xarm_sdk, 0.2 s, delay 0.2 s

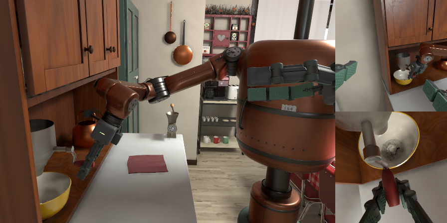R 726 -353 183, 42 -25 -87, -71 -69 -14, 21. L 647 129 507, 45 -88 -13, -86 -39 -33, 138. Camera 1035 319 568, -69 -68 -25, -71 71 3
right.set_servo_cartesian([726.2, -352.8, 183.0, -170.8, -27.6, -49.8])
right.set_gripper_position(129)
left.set_servo_cartesian([647.4, 129.0, 507.4, -111.9, -69.2, -132.1])
left.set_gripper_position(850)

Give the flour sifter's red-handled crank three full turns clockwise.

right.set_servo_cartesian([726.7, -350.0, 182.6, -170.8, -27.6, -49.8])
right.set_gripper_position(109)
left.set_servo_cartesian([646.7, 127.6, 508.2, -111.8, -69.2, -132.4])
